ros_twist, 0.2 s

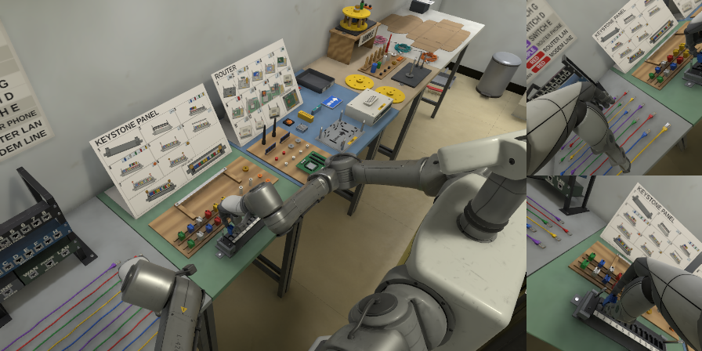R 595 83 92, 0 -1 -100, 100 0 0, 6, tips 16 35 134, 17 65 135, 7 48 68, -11 46 60. L 562 397 191, -1 0 -100, -98 21 0, 104, tips 9 10 133, 25 -112 135, 6 -113 135, -11 -113 131. Base. Camera 122 562 995, 43 -57 -71, -77 -64 5

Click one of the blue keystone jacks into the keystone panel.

right_twist: {linear: {x: 0.004, y: -0.003, z: -0.041}, angular: {x: 0.06, y: -0.11, z: -0.07}}
right_gripper: {position: 0.000}
right_thumb: {thumb_x: 0.000, thumb_y: 0.000, thumb_z: 0.000}
right_index: {index_x: 0.000, index_y: 0.000, index_z: 0.000}
right_middle: {middle_x: 0.000, middle_y: 0.000, middle_z: 0.000}
right_ring: {ring_x: 0.000, ring_y: 0.000, ring_z: 0.000}
left_twist: {linear: {x: 0.000, y: 0.000, z: 0.000}, angular: {x: 0.00, y: 0.00, z: 0.00}}
left_gripper: {position: 0.104}
left_thumb: {thumb_x: 0.000, thumb_y: 0.000, thumb_z: 0.000}
left_index: {index_x: 0.000, index_y: 0.000, index_z: 0.000}
left_middle: {middle_x: 0.000, middle_y: 0.000, middle_z: 0.000}
left_ring: {ring_x: 0.000, ring_y: 0.000, ring_z: 0.000}
cmd_vel: {linear: {x: 0.000, y: 0.000}, angular: {z: 0.00}}
